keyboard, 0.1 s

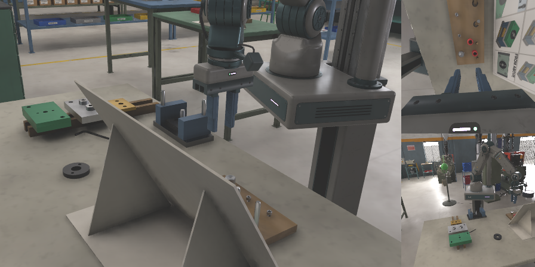R 51 308 755, 0 100 1, -82 0 -57, 32. Base. Camera 1294, 1 40 92, 100 -3 0

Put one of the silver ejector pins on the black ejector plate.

> d6 f4 s21
